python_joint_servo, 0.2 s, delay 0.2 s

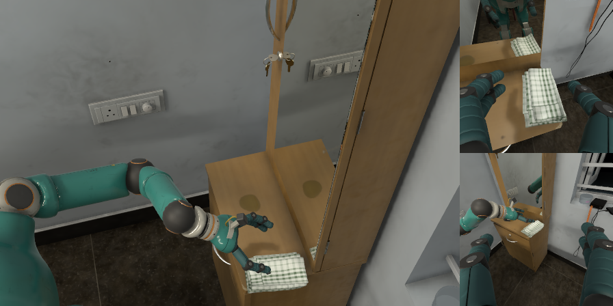R joints 63 82 50 142 98 -85 127, 425 -228 978, 78 53 -34, 56 -83 0, 126, tips 0 -75 146, 12 74 147, -12 74 147. L joints 101 39 -35 111 -152 92 -43, 674 16 781, 79 -23 -57, -29 -96 -3, 95, tips 0 57 146, 12 -55 147, -12 -55 147. Torso joints 172. Camera 427 -601 2019, 15 58 -80, 97 -26 0
right.servo_j([1.097, 1.429, 0.879, 2.472, 1.718, -1.488, 2.213])
right.gripper.move(0.126)
right.move_thumb(0.000, -0.075, 0.146)
right.move_index(0.012, 0.074, 0.147)
right.move_middle(-0.012, 0.074, 0.147)
left.servo_j([1.755, 0.688, -0.619, 1.943, -2.651, 1.607, -0.742])
left.gripper.move(0.095)
left.move_thumb(0.000, 0.057, 0.146)
left.move_index(0.012, -0.055, 0.147)
left.move_middle(-0.012, -0.055, 0.147)
torso.move(0.172)

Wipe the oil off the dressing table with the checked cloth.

right.servo_j([1.098, 1.431, 0.879, 2.470, 1.719, -1.487, 2.212])
left.servo_j([1.843, 0.658, -0.789, 1.790, -2.662, 1.557, -0.663])
left.move_thumb(0.000, 0.057, 0.145)
left.move_index(0.012, -0.056, 0.146)
left.move_middle(-0.012, -0.056, 0.146)
torso.move(0.171)
